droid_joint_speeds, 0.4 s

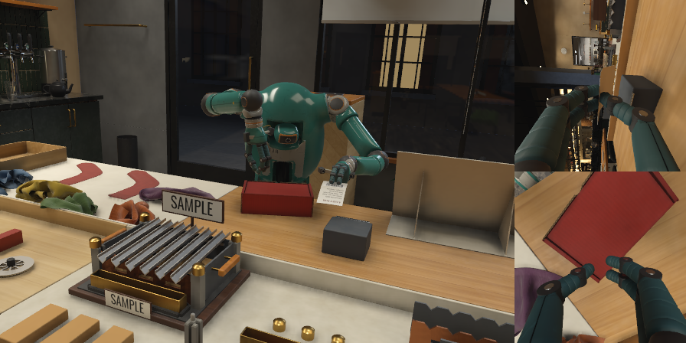R joints 112 38 -64 56 93 -97 -4, 629 -84 157, -4 12 -99, 69 72 6, 16, tips 0 -17 146, 12 16 147, -12 16 147. L joints 60 43 -29 89 -9 -24 60, 759 171 154, 96 -28 -3, -3 0 -100, 0, tips 0 6 145, 12 -7 146, -12 -7 146. Torso joints 401. Base. Camera 2037 7 530, -96 -6 -26, -8 100 4

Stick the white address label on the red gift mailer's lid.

[-0.06, 0.07, 0.03, 0.17, -0.06, 0.16, -0.14, 0.88, 0.000, 0.000, 0.000, 0.000, 0.000, 0.000, 0.000, 0.000, 0.000, -0.15, -0.39, -0.09, 0.65, -0.40, -0.97, -0.05, 1.00, 0.000, 0.000, 0.000, 0.000, 0.000, 0.000, 0.000, 0.000, 0.000, 0.003, 0.000, 0.000, 0.000]
